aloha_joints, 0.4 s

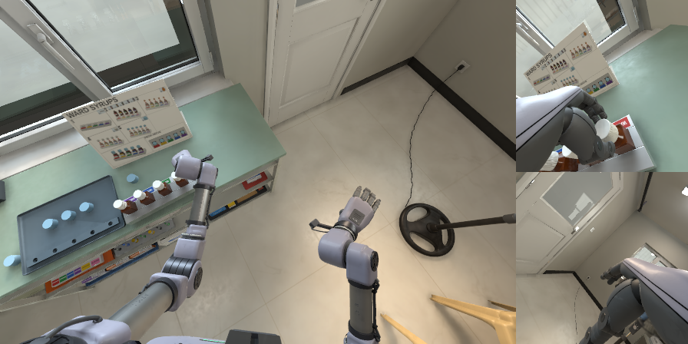R joints -26 7 135 139 58 -140, 389 -304 244, 37 -38 -85, 75 -42 52, 96, tips 15 -12 123, 26 105 124, 5 106 125, -16 106 122, -40 102 103. L joints 9 -3 84 -30 -68 50, 517 317 134, 0 -1 -100, -71 -71 1, 39, tips 15 -20 124, 23 -74 125, 5 -73 125, -11 -40 66, -27 -38 59. Torso joints 609. Base. Camera 215 6 916, 36 4 -93, 10 -99 0
[0.161, -0.054, 1.462, -0.521, -1.183, 0.878, 0.40, 0.015, -0.020, 0.124, 0.023, -0.074, 0.125, 0.005, -0.073, 0.125, -0.011, -0.040, 0.066, -0.027, -0.038, 0.059, -0.448, 0.124, 2.353, 2.428, 1.004, -2.437, 1.00, 0.015, -0.012, 0.123, 0.026, 0.105, 0.124, 0.005, 0.106, 0.125, -0.016, 0.106, 0.122, -0.040, 0.102, 0.103, 0.609, 0.000, 0.000, 0.000]

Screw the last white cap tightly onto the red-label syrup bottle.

[0.420, -0.112, 1.061, -0.731, -1.603, 1.760, 0.41, 0.015, -0.020, 0.124, 0.023, -0.073, 0.125, 0.005, -0.074, 0.125, -0.011, -0.040, 0.066, -0.027, -0.038, 0.059, -0.447, 0.125, 2.352, 2.430, 1.005, -2.437, 1.00, 0.015, -0.012, 0.123, 0.026, 0.105, 0.124, 0.005, 0.106, 0.125, -0.016, 0.106, 0.122, -0.040, 0.102, 0.103, 0.609, 0.000, 0.000, 0.000]
